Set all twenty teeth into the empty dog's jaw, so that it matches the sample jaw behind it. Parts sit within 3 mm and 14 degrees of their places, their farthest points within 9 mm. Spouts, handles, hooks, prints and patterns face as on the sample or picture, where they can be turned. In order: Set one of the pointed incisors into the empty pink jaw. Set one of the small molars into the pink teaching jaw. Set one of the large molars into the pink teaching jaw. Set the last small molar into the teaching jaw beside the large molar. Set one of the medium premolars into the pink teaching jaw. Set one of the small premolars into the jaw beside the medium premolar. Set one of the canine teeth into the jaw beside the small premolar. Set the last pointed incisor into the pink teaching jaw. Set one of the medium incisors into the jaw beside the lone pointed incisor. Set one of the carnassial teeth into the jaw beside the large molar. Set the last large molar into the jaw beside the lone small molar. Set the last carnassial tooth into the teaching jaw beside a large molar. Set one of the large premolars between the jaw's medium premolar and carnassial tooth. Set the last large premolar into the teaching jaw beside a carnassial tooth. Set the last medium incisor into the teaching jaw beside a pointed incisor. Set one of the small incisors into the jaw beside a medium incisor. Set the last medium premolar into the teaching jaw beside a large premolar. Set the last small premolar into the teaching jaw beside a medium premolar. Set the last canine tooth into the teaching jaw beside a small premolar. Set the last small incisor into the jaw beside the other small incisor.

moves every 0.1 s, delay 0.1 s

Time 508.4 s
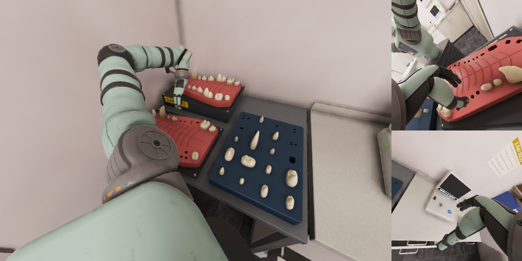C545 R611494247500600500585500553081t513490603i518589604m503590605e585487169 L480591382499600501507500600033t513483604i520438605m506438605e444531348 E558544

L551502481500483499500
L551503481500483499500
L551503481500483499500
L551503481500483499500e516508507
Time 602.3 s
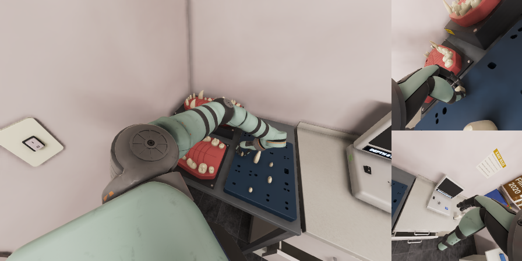C543 R617495251500600500585500553081t513490603i518589604m503590605e587487173 L562646361500600501591500459008t513470604i520450605m506450605e520566344 E558544

L496475500
L487472503
L476474507499501500500e475481518
L464480511e466484520
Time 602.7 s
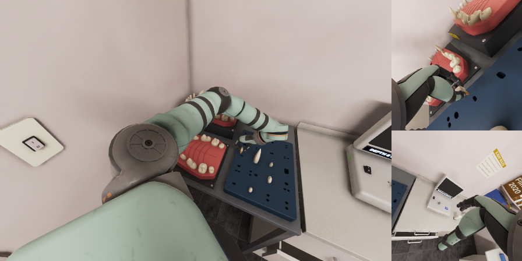C543 R617495250500600500585500553081t513490603i518589604m503590605e587487173 L558636362500600501591500458008t513471605i520450606m506450605e516559348 E558544

L455486513500502501500e460485519
L451490514
L450495515500501500500
L450497515500502500500
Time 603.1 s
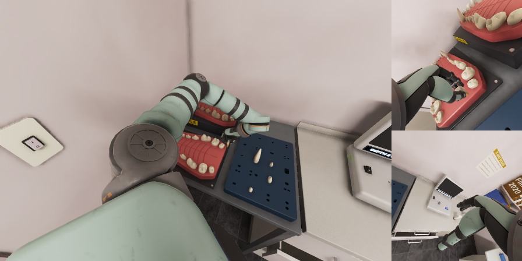C543 R617495250500600500585500553081t513490603i518589604m503590605e587487173 L539630367501600501590500456008t513471605i520450606m506450605e499551356 E558544

L451498514
L451499513499501501500
L451499514500502501500
L451498514500502501500
